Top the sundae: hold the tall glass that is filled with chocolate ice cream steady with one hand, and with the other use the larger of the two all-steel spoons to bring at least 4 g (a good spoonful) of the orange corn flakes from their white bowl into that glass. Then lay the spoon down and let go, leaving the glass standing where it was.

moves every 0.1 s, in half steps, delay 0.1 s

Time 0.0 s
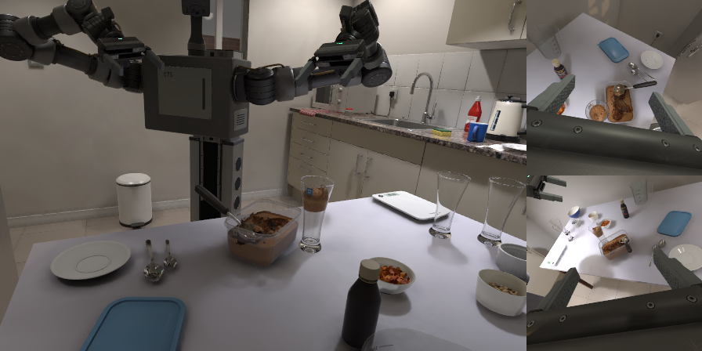C517 R421502470572547448435517426110e313485503 L533503432449561439427506568110e593488525

hold
R500506500 L500506500
R500520500e500520500 L500518500e500518500
R500538500e500538500 L500536500e500538500
R500550500e500550500 L500550500e500550500
R500548500e500548500 L500550500e500550500
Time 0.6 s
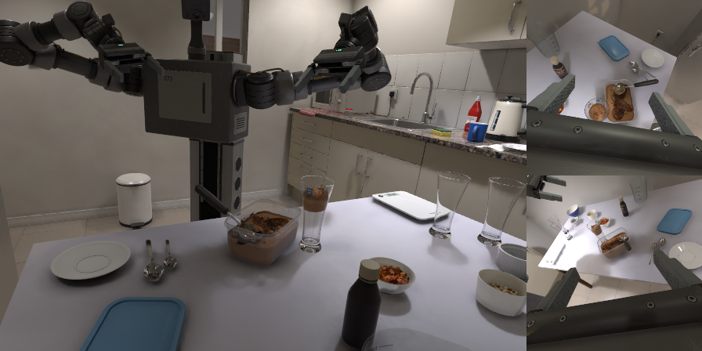C517 R421507470572547448435517426110e313489503 L533508432449561439427506568110e593492525

R500542500e500544500 L500544500e500546500
R500528500e501532502 L501528502e499532498
hold
hold
hold
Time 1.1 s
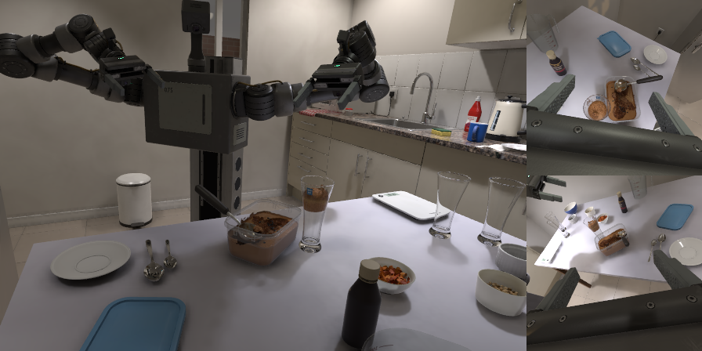C517 R421514470572547448435517426110e313498503 L533515432449561439427506568110e593501525

hold
hold
L497514490
L496528480
L495554460498502501500
L499576446496504502500
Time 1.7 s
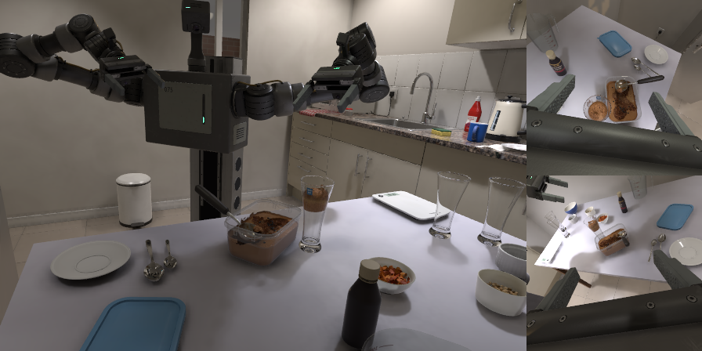C517 R421514470572547448435517426110e313497503 L533518430449561439427506568110e593502524

L509594452497510511500
L524600469496516522500
L545592499495520537500
L562584524494524544497
L568582539490526541500
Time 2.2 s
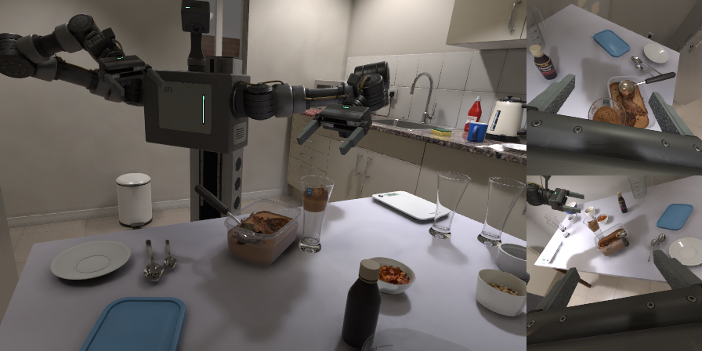C517 R421514470572547448435517426110e313497503 L536539421435551444434499575110e595510524

L562588540486526537492
L546596532481524524500
L531598524478520514500
L517580516480514506500
L508554511488508502500
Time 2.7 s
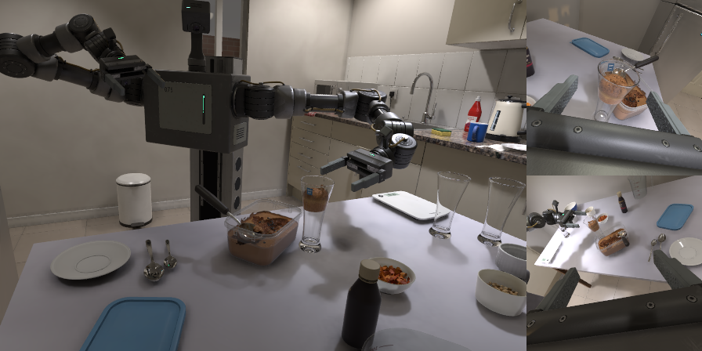C517 R421514470572547448435517426110e313497503 L549560429414524455452495588102e595520527

L503526505493504499500
L499510503497502499497
L500502500500500500497
L500500500502500499497
hold
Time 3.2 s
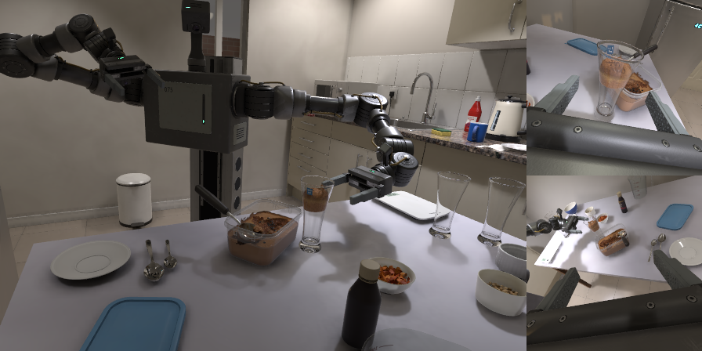C517 R421514470572547448435517426110e313497503 L551568431412520457456501590099e596523525

L500498500500500500500
hold
hold
L491502496
L478504489e497510495
L457506480
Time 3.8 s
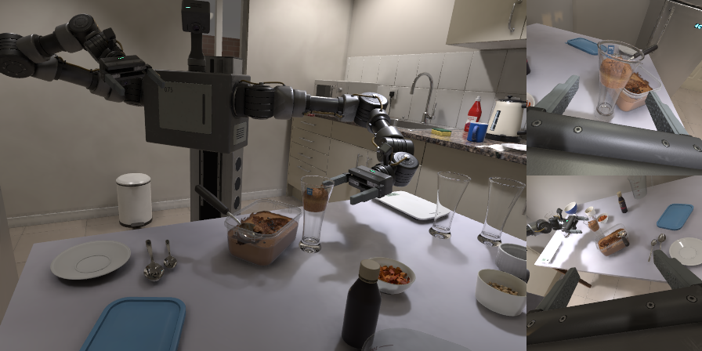C517 R421514470572547448435517426110e313497503 L550568431412521457456500590099e596523525

L443508474
L435510471
L438510472
L448508475
L457508480
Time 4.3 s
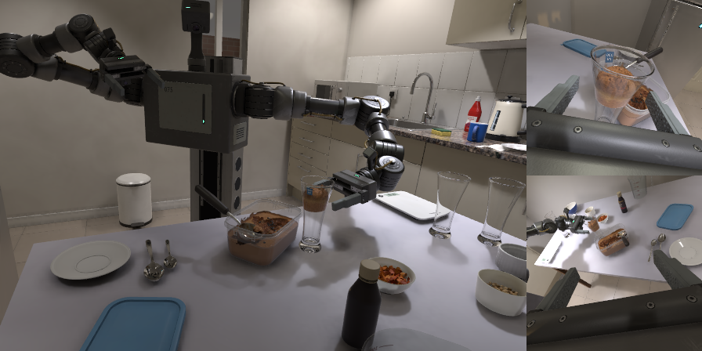C517 R421514470572547448435517426110e313497503 L538570424412521457456500590099e595526518

L470506486
L482504491
hold
L497500499
hold
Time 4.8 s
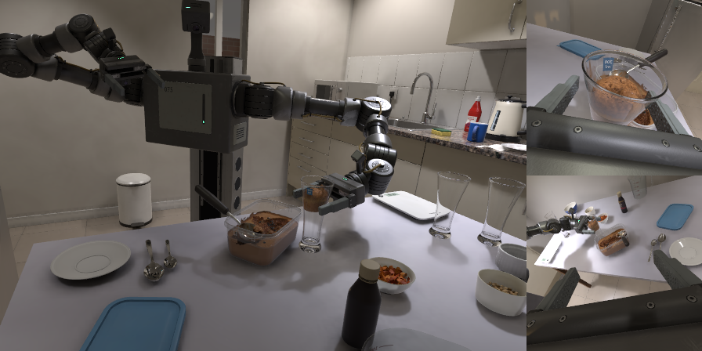C517 R421514470572547448435517426110e313497503 L531571421412521457456500590099e595527513

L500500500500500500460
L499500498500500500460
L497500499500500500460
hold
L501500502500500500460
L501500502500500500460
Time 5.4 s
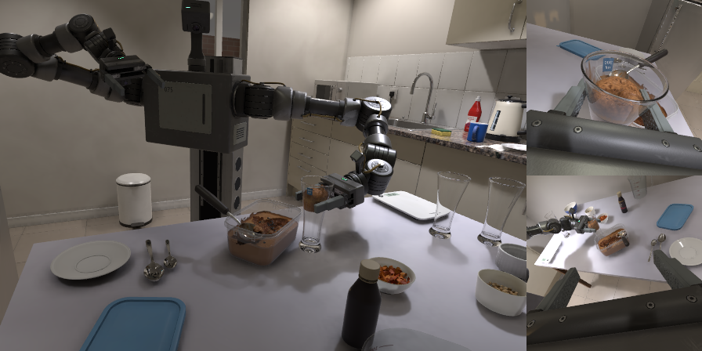C517 R421514470572547448435517426110e313497503 L530571421412521457456500590069e595527513

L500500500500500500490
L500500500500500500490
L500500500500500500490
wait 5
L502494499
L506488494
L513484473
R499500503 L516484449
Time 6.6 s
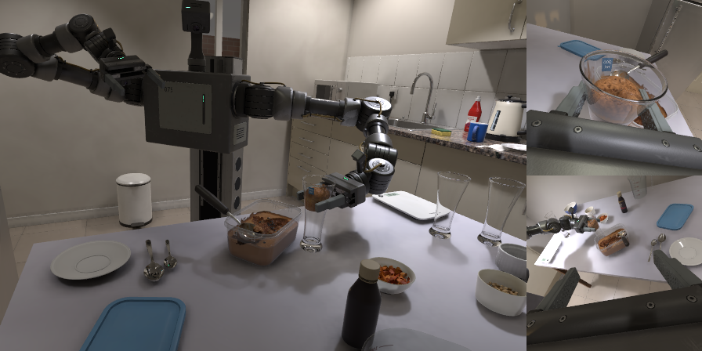C517 R421514470572547448435517426110e313497503 L532570420412521457456500590069e595526513

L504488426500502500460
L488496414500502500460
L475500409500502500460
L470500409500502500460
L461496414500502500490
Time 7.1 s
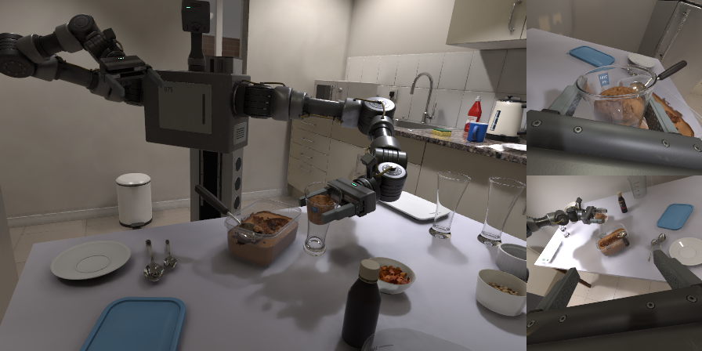C517 R421514470572547448435517426110e313497503 L530568401411521459458500591081e592526497

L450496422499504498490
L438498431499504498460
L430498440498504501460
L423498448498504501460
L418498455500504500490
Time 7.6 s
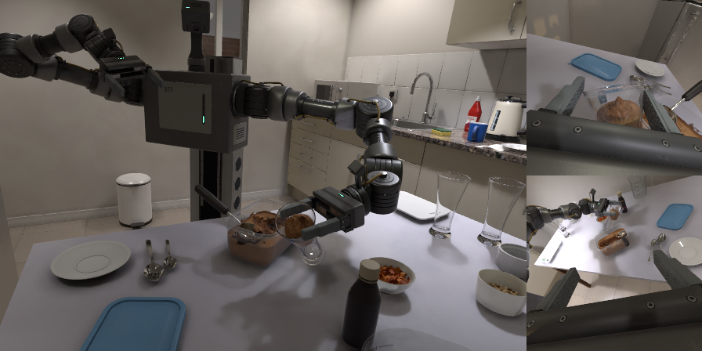C517 R421514470572547448435517426110e313497503 L517568383410521462461500592084e582525475

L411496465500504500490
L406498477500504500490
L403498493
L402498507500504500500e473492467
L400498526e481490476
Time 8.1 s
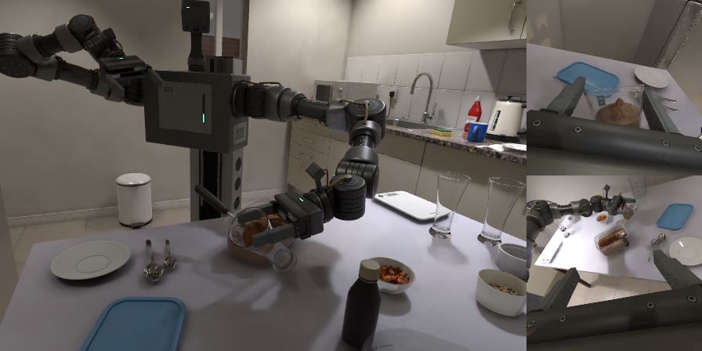C517 R421514470572547448435517426110e313497503 L494568377409521465465500594082e573526462

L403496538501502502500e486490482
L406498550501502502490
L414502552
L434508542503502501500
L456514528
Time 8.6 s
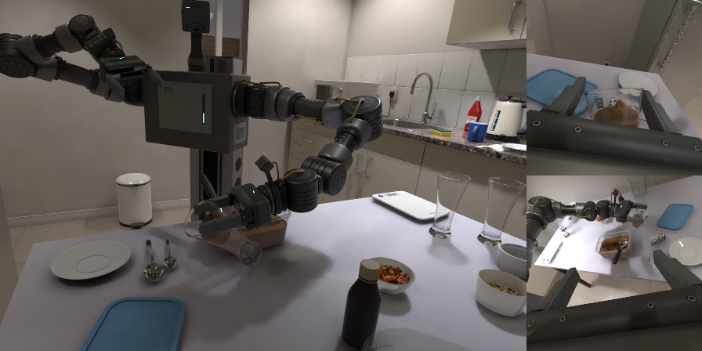C517 R421514470572547448435517426110e313497503 L472568386408521468468501595081e569524457

L479512516
L490508507500500500500
L499504503
hold
hold
hold
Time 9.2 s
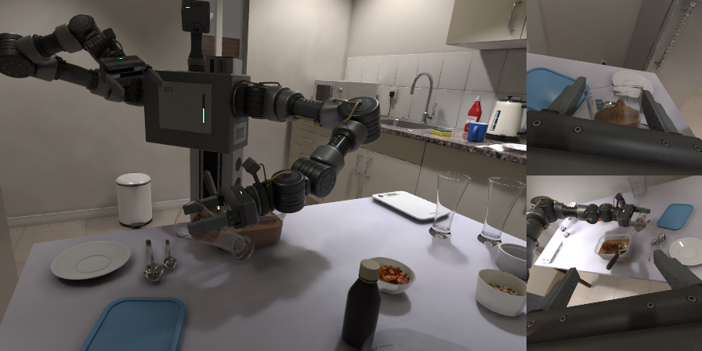C517 R421514470572547448435517426110e313497503 L467571389407521469468501595081e567525456

L505500502499500503500
L505496502498500505500
L508492502496498509500
L511486503492500511500
L512482505490500512500
L513480507489500513500
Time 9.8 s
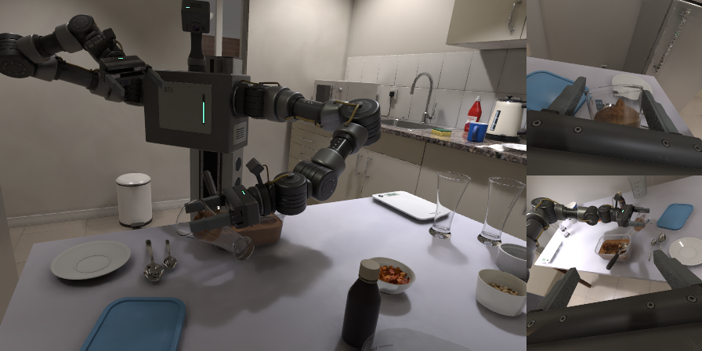C517 R421514470572547448435517426110e313497503 L468569389407516468468501595081e568527457

L512482505487500514500
L512482505488500516500
L512484505490500515500
L513484507490500515500
L513484507489500513500
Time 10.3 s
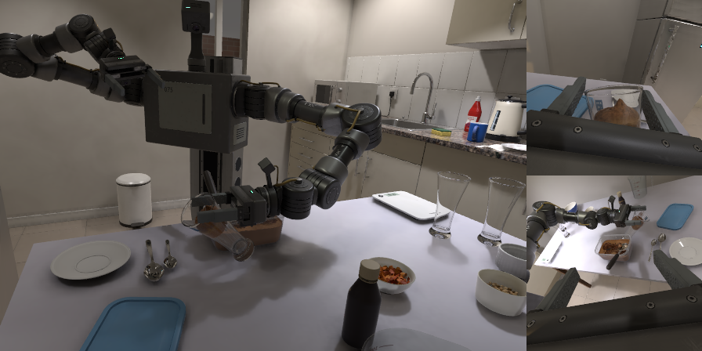C517 R421514470572547448435517426110e313497503 L472565391406502467467506594081e570530459

L513484507487500514500
L513486507489502513500
L513488507489502513500
L510490506491500509500
L505494504495500507500
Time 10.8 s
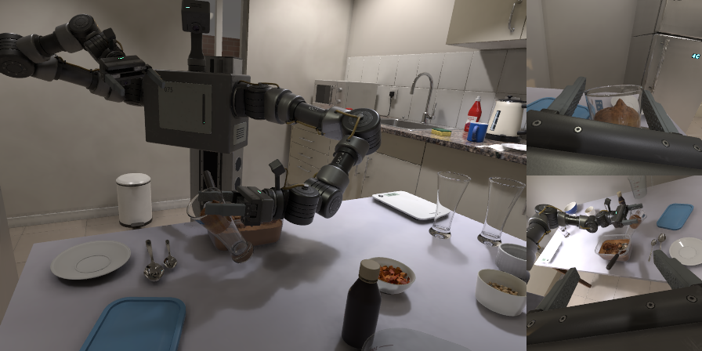C517 R421514470572547448435517426110e313497503 L475562392406489468467510594081e570533459

L502496504
hold
hold
hold
L504498503500498500500
L507496505499498498500
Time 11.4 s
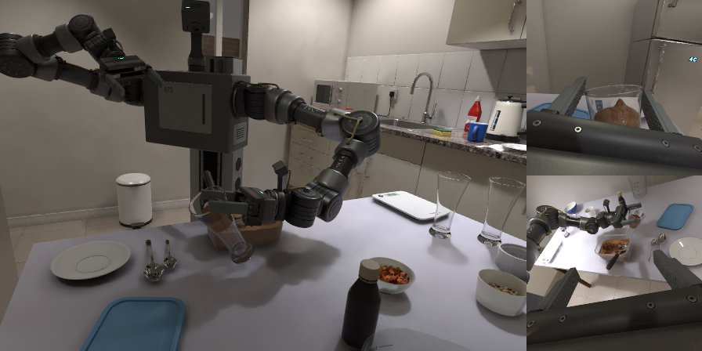C517 R421514470572547448435517426110e313497503 L476561393406485468466512593081e570535460

L513494511498498496500
L517494516495498496500
L523494517495496496500
L525494518494496494500
L527496517496496493500
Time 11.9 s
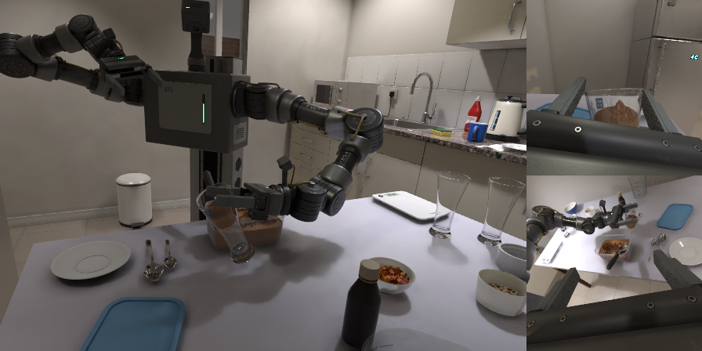C517 R421514470572547448435517426110e313497503 L479560396407486466464515592081e573533463

L527496517496496493500
L527498517494496494500
L528500519494496492500
L528502519494496492500
L527504517495496491500
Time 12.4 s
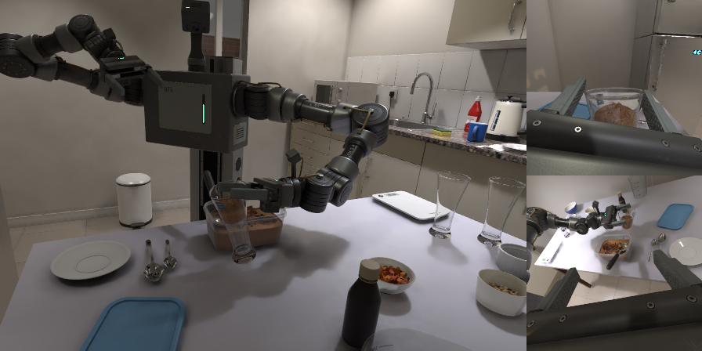C517 R421514470572547448435517426110e313497503 L485558401408489463461519590081e579530470

L527504517495496491500
L529506516494494492500
L528506515494494492500
L525508514496494493500
L519506510496496493500
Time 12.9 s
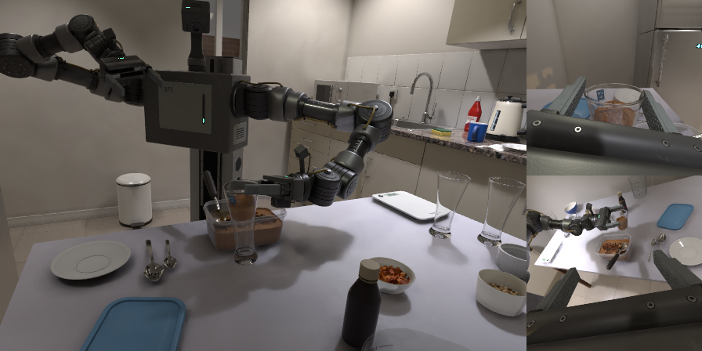C517 R421514470572547448435517426110e313497503 L491558406409492459459523588081e584528478

L514506506
L507506501495498496500
hold
hold
L503504496498498496523
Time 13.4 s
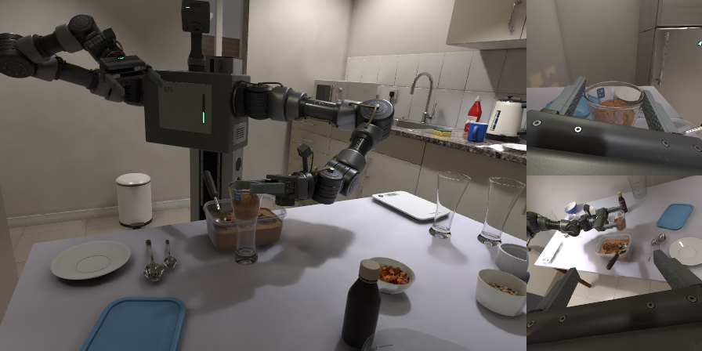C517 R421514470572547448435517426110e313497503 L493558407409493458458524587081e586527481

hold
L503502496
L501500497496500497500
L500498500
hold
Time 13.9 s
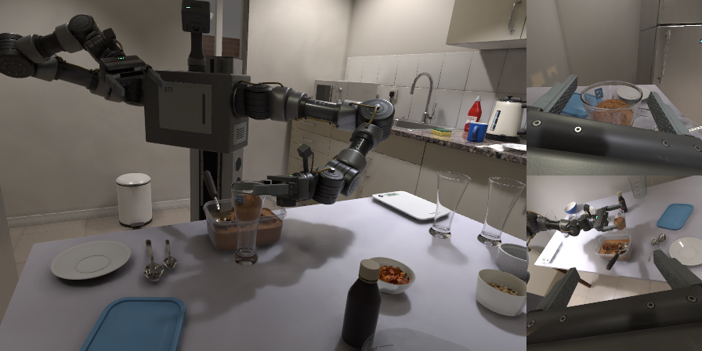C517 R421514470572547448435517426110e313497503 L494559406410493458457525587104e586527482

hold
hold
L499504498504500498500
L499508498507500496504
L500516496515500494500
L499526494520500491500
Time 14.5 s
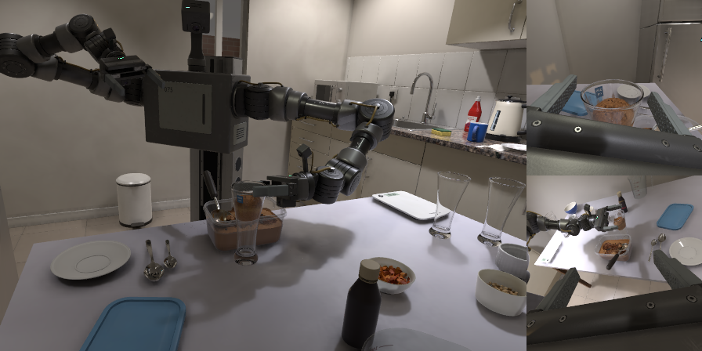C517 R421514470572547448435517426110e313497503 L494560406410496458458524588108e586527482

L496532493526500489500
L492536493527500488500
L488534495530498489500
L486534496528498489500
L489526497522500491500
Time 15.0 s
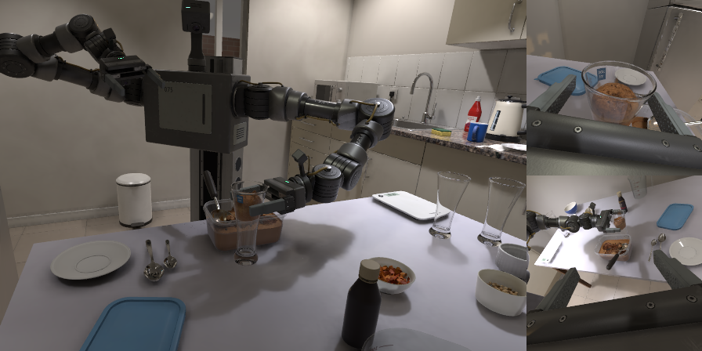C517 R421514470572547448435517426110e313497503 L492568405410513458459507591108e586527481

L494518497514500493500
L497508499507500496500
hold
hold
L500498500500500500460
L500500500500500500460
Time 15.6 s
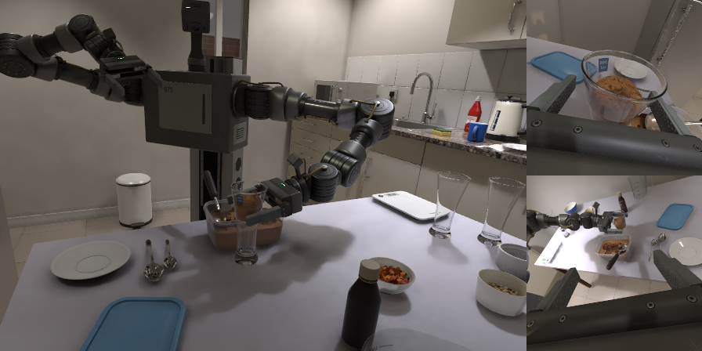C517 R421514470572547448435517426110e313497503 L491571404411520460459500591108e585526480

L500500500500500500460
L500500500500500500460
L498500501500500500460
L498500501500500500460
L500500500500500500490
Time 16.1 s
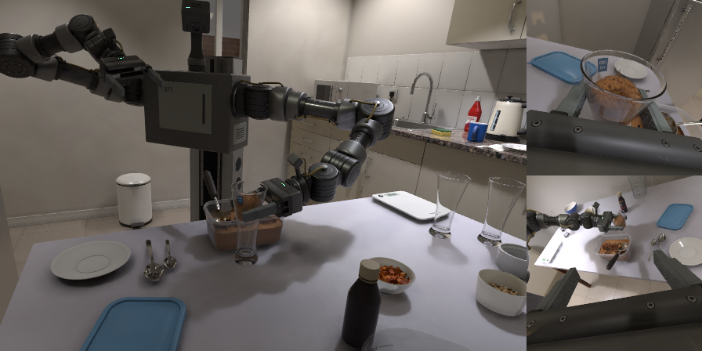C517 R421514470572547448435517426110e313497503 L491571404411520460459500591068e585526480

L500500500500500500490
L500500500500500500490
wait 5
L499496498
L499492498
L500484496
L503478494500500500500
L503478494
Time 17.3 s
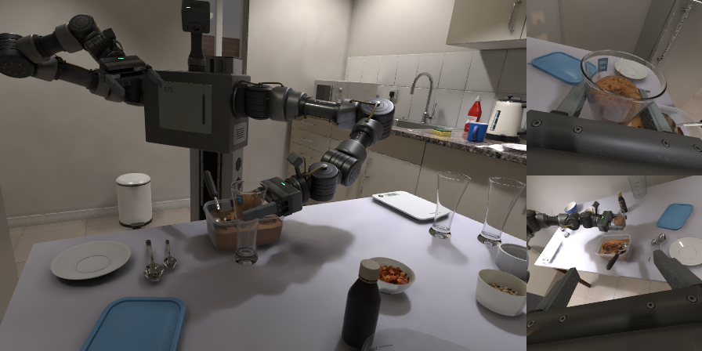C517 R421514470572547448435517426110e313497503 L491570404411521460459500591068e585526480

L503482494
hold
hold
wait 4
L499498503
hold
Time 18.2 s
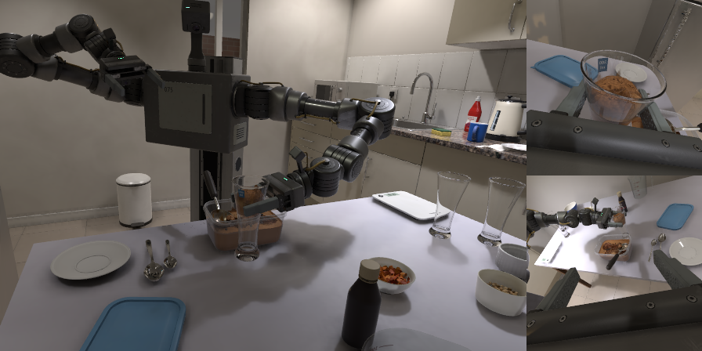C517 R421514470572547448435517426110e313497503 L492567402411521460459500591068e585526481

hold
hold
L491498496
L481498490
L466496482e482496462
L453496475
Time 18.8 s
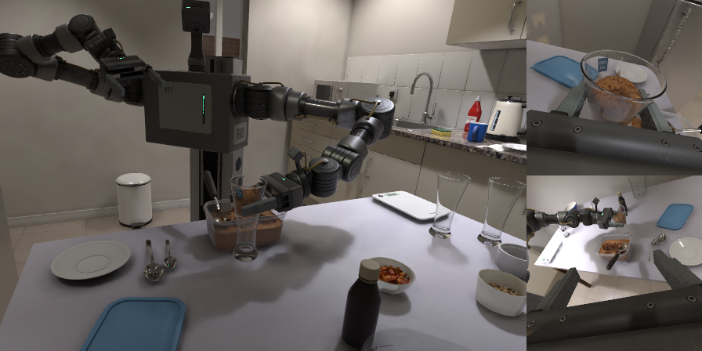C517 R421514470572547448435517426110e313497503 L490567402411521460459500591068e585526479

L445496468
L441500466
L441498466
L439498467
L446502470
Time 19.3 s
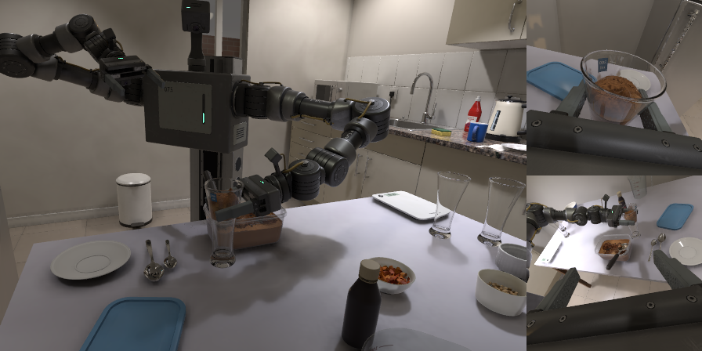C517 R421514470572547448435517426110e313497503 L477567394411521460459500591068e577525467

L452506473
L471512484
L488516495
L500516500
hold
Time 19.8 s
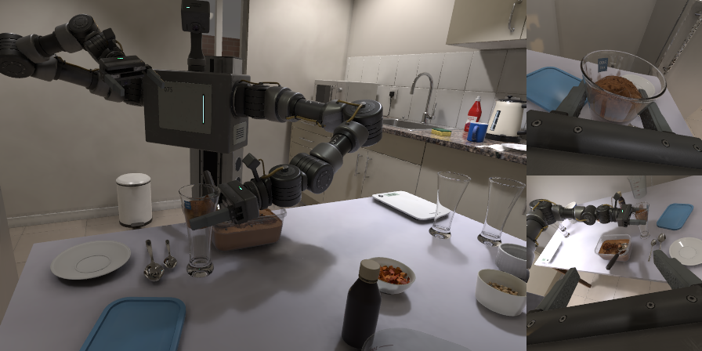C517 R421514470572547448435517426110e313497503 L468569388411521460459500591068e570527458

hold
L498498501
hold
hold
hold
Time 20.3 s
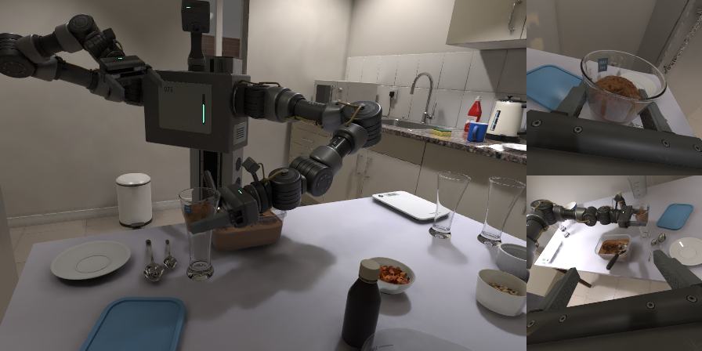C517 R421514470572547448435517426110e313497503 L468571388411521460459500591068e569528458

L501498502500500500532
hold
L501498502
hold
hold
hold
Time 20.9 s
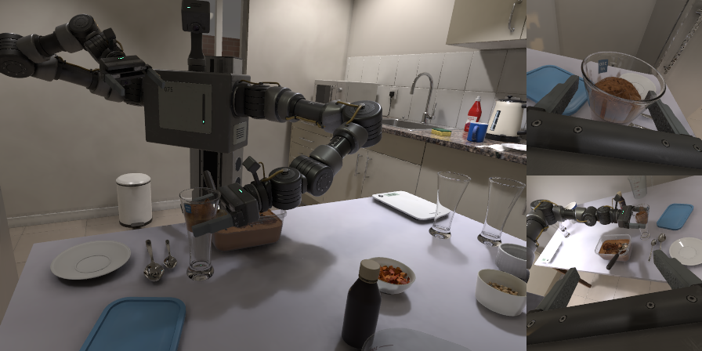C517 R421514470572547448435517426110e313497503 L468570389411521460459500591100e569527458

hold
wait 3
L505500502
L514498506
L531494515
L552488525
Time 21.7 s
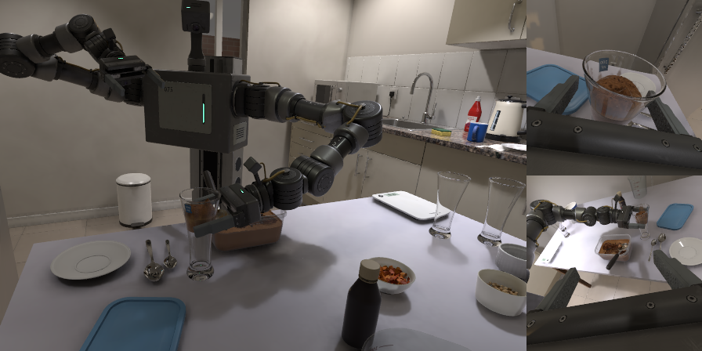C517 R421514470572547448435517426110e313497503 L469571389411521460459500591100e570527459

L570484533501500497496
L578482540503500494500
L571488544508500485482
L552500547512502471500
L534512547516502462483
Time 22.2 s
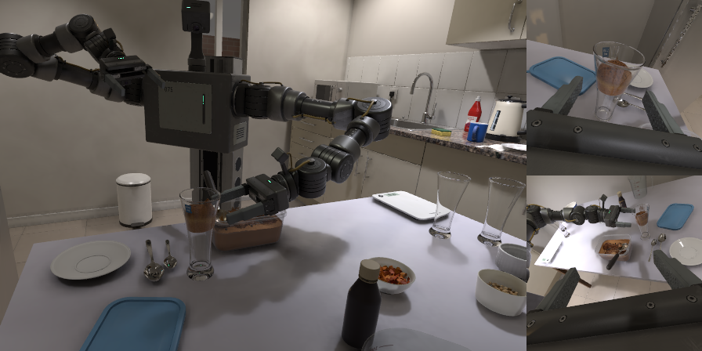C517 R421514470572547448435517426110e313497503 L485568397412526460458500591082e581525473

L524520546520502456500
L520524546520502453481
L517524545520502453500
L517522545520502453484
L518520543520502453500
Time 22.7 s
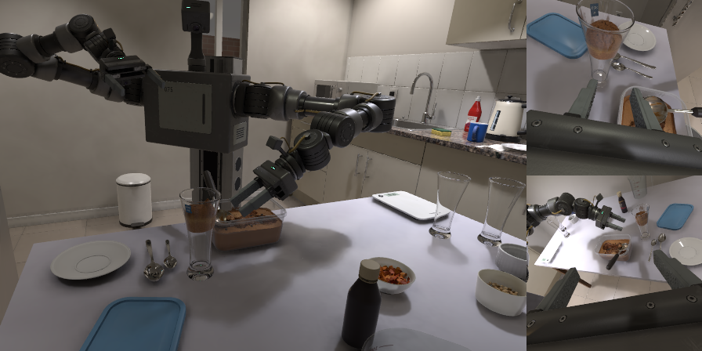C517 R421514470572547448435517426110e313497503 L491572409427560468460500592049e584521478

L516516535518502461494
L511512526512500471500
L506508515507500483500e485482481
hold
hold
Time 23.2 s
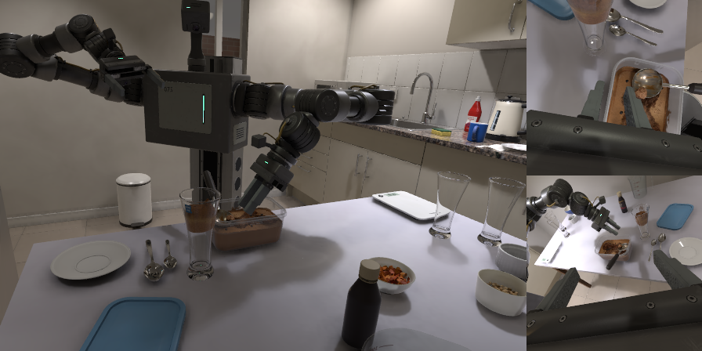C517 R421514470572547448435517426110e313497503 L495575416447581477460500592030e580517471

hold
hold
hold
L497506499
L495514498500500500497
L489528497
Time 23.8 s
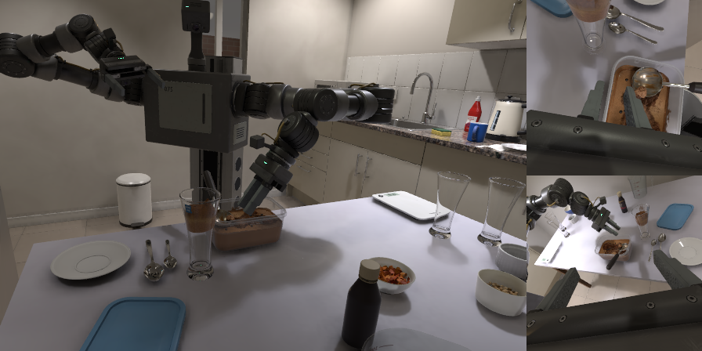C517 R421514470572547448435517426110e313497503 L494576416447582477461500592030e579516471

L484538495
L480540492500500500496
L485534492500498500493
L494524489500496500500
L504512486500492500500
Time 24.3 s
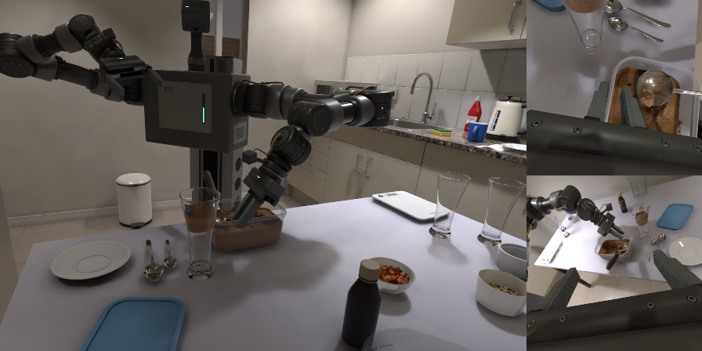C517 R421514470572547448435517426110e313497503 L491585415447582477460500592020e577517467

L513504486500488500500
L518500483500484500497
L525500482500480500500
L530500480500476500500
L533500480500474500500
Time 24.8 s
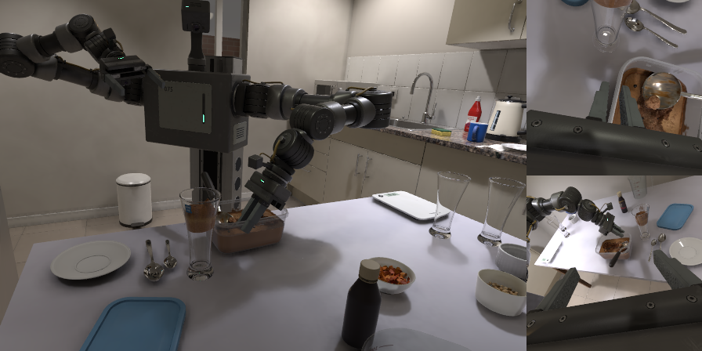C517 R421514470572547448435517426110e313497503 L495586411451582471449500586017e577518468

L534500482500474500500
L535500486500474500500
L536500487499474498500
L538500487499472498500
L537500489500472500500
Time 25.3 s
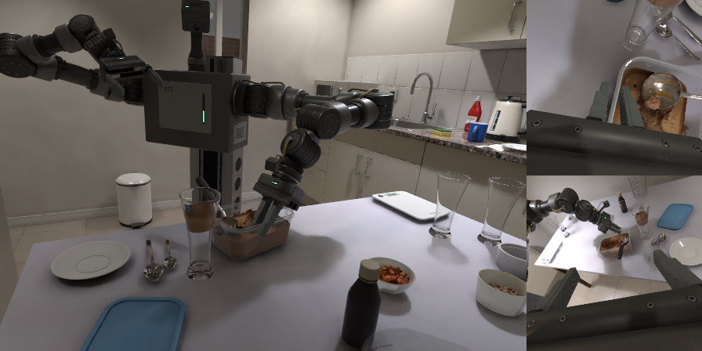C517 R421514470572547448435517426110e313497503 L503586407459582461431500572017e580519471

L538500491498474501500
L539500493500474500500
L537500494500474500500
L534500496500476500500
L526500498500482500500
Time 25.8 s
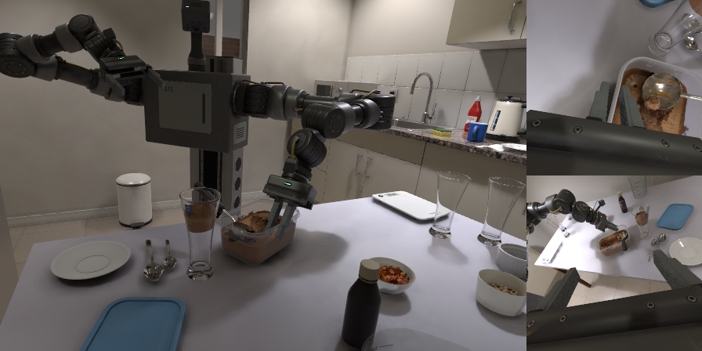C517 R421514470572547448435517426110e313497503 L512586405468582452417500555017e583520475

L518500500499488498500
L509500500
L504500500500496500500
hold
L502500499500500500500
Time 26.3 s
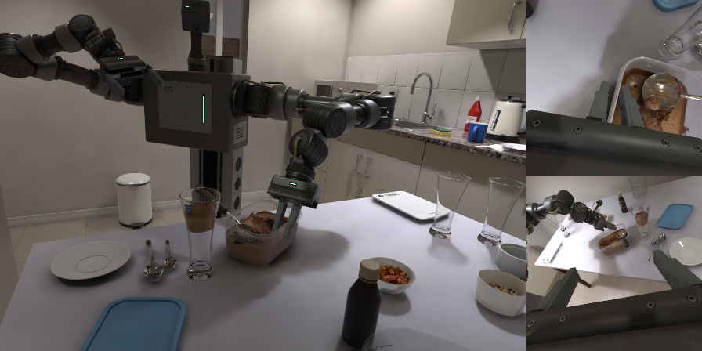C517 R421514470572547448435517426110e313497503 L516586405472582450412500548017e583520477

hold
L500500500
R494500497 L500500500500500500506
R481500494 L499498503
R459500488 L502484508500500500511
